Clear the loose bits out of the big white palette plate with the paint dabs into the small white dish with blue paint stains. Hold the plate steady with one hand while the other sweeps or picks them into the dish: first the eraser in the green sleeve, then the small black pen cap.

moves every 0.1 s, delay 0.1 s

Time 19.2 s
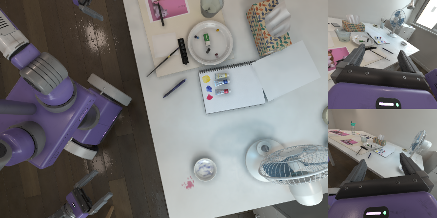C587 R445700194574507567563459435094e372628163 L446709362588512454455488411094e351655350

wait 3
R500499500e497501503 L500499500e500501498
Re495502505 Le500502497
Re493503506 Le500503496
Re493504507 Le501503495
Re492505508 Le501504495
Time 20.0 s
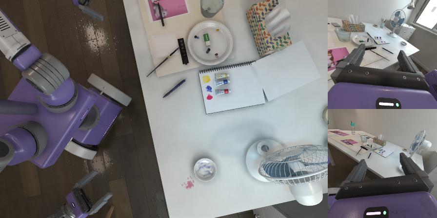C587 R445700194574507567563459435094e369630165 L446709362588512454456488411094e351657348

Re491506508 Le501504494
Re490507509 Le501505493
Re489508511 Le501506493
Re488509511 Le501507492
R500499500e488510511 Le501508492
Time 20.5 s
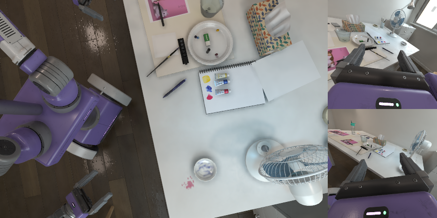C587 R445700194574507567563459435094e364634170 L446709362588512454456488411094e352659344

Re488511511 Le502508492
Re488512511 Le502508491
Re488513511 Le502509491
Re488513511 Le502509491
Re489514510 Le502510491
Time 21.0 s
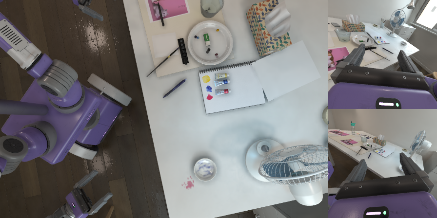C587 R445700194574507567563459435094e357640176 L446709362588512454456488411094e353664339

Re489514510 Le502510492
Re489515510 Le502510492
Re490515509 Le503511492
Re490516509 Le502511492
R500500500e490516509 L500501500e502512492
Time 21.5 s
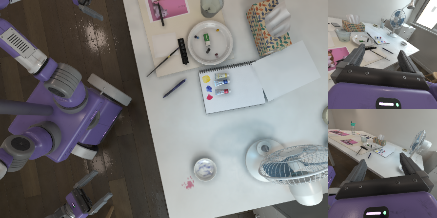C587 R445700194574507567563459435094e351648182 L446709362588512454456488411094e354669335

R500501500e492515507 Le502511493
Re494512506 Le502509495
Re495509504 Le501507496
Re496508503 Le501506497
R500501500
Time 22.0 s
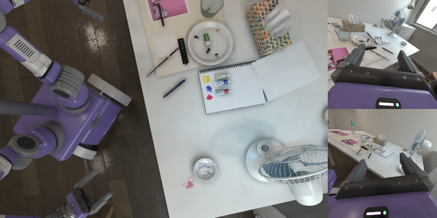C587 R445700194574507567563459435094e348654185 L446709362588512454456488411094e355673332

Re499504501 L500501500e500503499
hold
hold
hold
hold
L505503500498500501460
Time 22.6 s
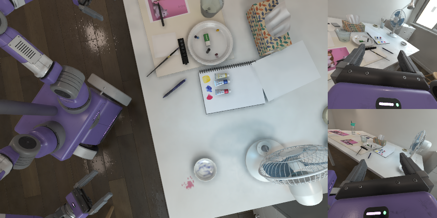C587 R445700194574507567563459435094e347655185 L446709362588512454456488411094e355674331

L511506500496499503460
L519511501494498506460
L525516501491497508460
L533520501488496510460
L537522502486496512464
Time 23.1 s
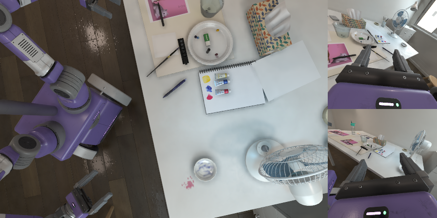C587 R445700194574507567563459435094e347655185 L455715362588515455460473412048e363673337

L539523502486496513500
L539523502486496512500
L539523502486495512500
L539523502486495513500
L539523502486495513500
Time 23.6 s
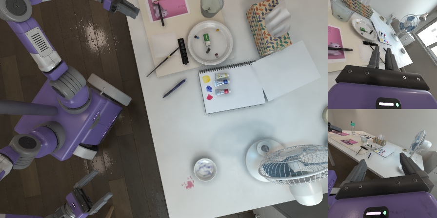C587 R445700194574507567563459435094e347655185 L476727363587523457476443421019e380674347

L539523502486495512500
L539523502486495512500
L538523502486495513500
L538523502486496513500
L539523502486496512500
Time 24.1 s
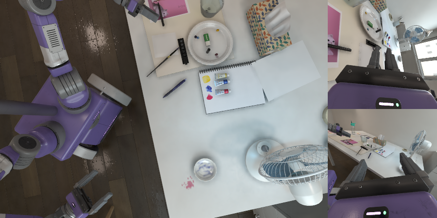C587 R445700194574507567563459435094e347655185 L497739364584531456497421439019e398681356

L539523502487495512500
L538523502487495513500
L538522502486495513500
L538522502486495512500
L534520501488496511500
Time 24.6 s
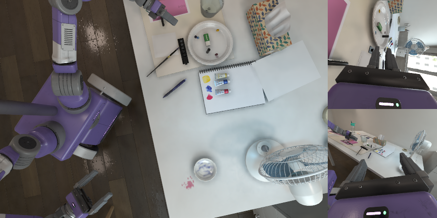C587 R445700194574507567563459435094e347655185 L518752365580538453521409463019e417694361

L529517501490497509500
L521513501493497507500
L513509500495498505500
L506503500
hold
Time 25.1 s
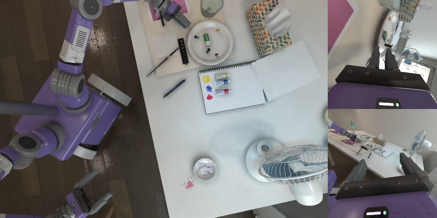C587 R445700194574507567563459435094e347655185 L530759365577541450534409478019e427702361

hold
L500500500
L500501500
L502504498
L505508497
L509512494
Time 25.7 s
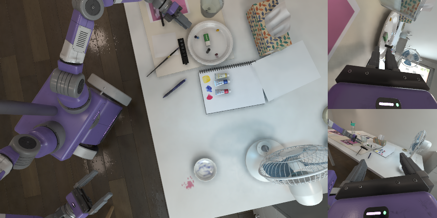C587 R445701194574507567563459435094e347655185 L532761365577541451534409478019e428703361

L511513492
L513510491
L513506492
L510503493
L507501495
